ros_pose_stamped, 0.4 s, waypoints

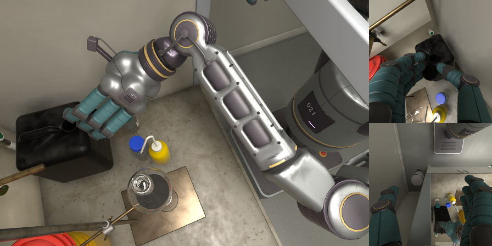R 444 -328 1421, 0 0 -100, 0 100 0, 202, tips 0 -119 232, 37 116 235, 0 116 235, -37 116 235. L 948 -169 1246, 82 -11 -56, -35 -87 -35, 36, tips 0 34 232, 37 -28 234, 0 -29 234, -37 -36 235. Camera 796 168 1786, -13 -36 -93, -93 37 -2
right_pose: {position: {x: 0.4444, y: -0.3280, z: 1.4215}, orientation: {x: 0.000, y: -1.000, z: -0.001, w: 0.001}}
right_gripper: {position: 0.2017}
right_thumb: {thumb_x: 0.0000, thumb_y: -0.1190, thumb_z: 0.2321}
right_index: {index_x: 0.0368, index_y: 0.1163, index_z: 0.2347}
right_middle: {middle_x: 0.0000, middle_y: 0.1163, middle_z: 0.2347}
right_ring: {ring_x: -0.0368, ring_y: 0.1163, ring_z: 0.2347}
left_pose: {position: {x: 0.9484, y: -0.1693, z: 1.2465}, orientation: {x: -0.848, y: 0.246, z: -0.464, w: 0.072}}
left_gripper: {position: 0.0356}
left_thumb: {thumb_x: 0.0000, thumb_y: 0.0344, thumb_z: 0.2321}
left_index: {index_x: 0.0368, index_y: -0.0283, index_z: 0.2335}
left_middle: {middle_x: 0.0000, middle_y: -0.0295, middle_z: 0.2335}
left_ring: {ring_x: -0.0368, ring_y: -0.0358, ring_z: 0.2350}

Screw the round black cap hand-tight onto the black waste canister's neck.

right_pose: {position: {x: 0.4448, y: -0.3283, z: 1.4211}, orientation: {x: 0.000, y: -1.000, z: 0.000, w: 0.000}}
left_pose: {position: {x: 0.9833, y: -0.1840, z: 1.2437}, orientation: {x: -0.847, y: 0.246, z: -0.467, w: 0.072}}
left_gripper: {position: 0.0354}
left_thumb: {thumb_x: 0.0000, thumb_y: 0.0333, thumb_z: 0.2321}
left_index: {index_x: 0.0369, index_y: -0.0302, index_z: 0.2345}
left_middle: {middle_x: 0.0000, middle_y: -0.0305, middle_z: 0.2345}
left_ring: {ring_x: -0.0369, ring_y: -0.0298, ring_z: 0.2340}
